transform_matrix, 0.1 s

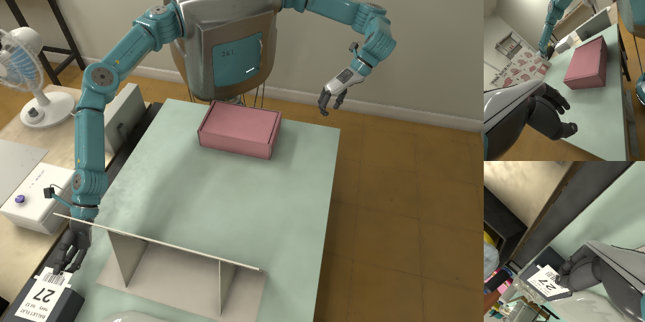R 646 -737 75, 75 -66 0, 0 0 -100, 0, tips 15 41 124, 20 51 126, 4 52 125. L 545 127 145, 0 -4 -100, -3 100 -4, 30, tips 15 -24 124, 21 -69 126, 4 -69 125. Base. Camera 1123 -462 850, -57 27 -78, 46 89 -3
right matrix: -0.659 -0.002 0.752 0.646 -0.752 -0.003 -0.659 -0.737 0.004 -1.000 0.000 0.075; gripper: 0.000; thumb: 0.015 0.041 0.124; index: 0.020 0.051 0.126; middle: 0.004 0.052 0.125
left matrix: -1.000 -0.027 0.000 0.545 -0.027 0.999 -0.041 0.127 0.001 -0.041 -0.999 0.145; gripper: 0.030; thumb: 0.015 -0.024 0.124; index: 0.021 -0.069 0.126; middle: 0.004 -0.069 0.125
base: 0.000 0.000 0.000

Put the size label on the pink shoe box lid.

right matrix: -0.659 -0.002 0.752 0.646 -0.752 -0.003 -0.659 -0.736 0.004 -1.000 0.000 0.075; thumb: 0.018 0.067 0.111; index: 0.019 0.031 0.116; middle: 0.005 0.044 0.120
left matrix: -1.000 -0.027 0.000 0.545 -0.027 0.999 -0.042 0.127 0.001 -0.042 -0.999 0.145; middle: 0.004 -0.070 0.126
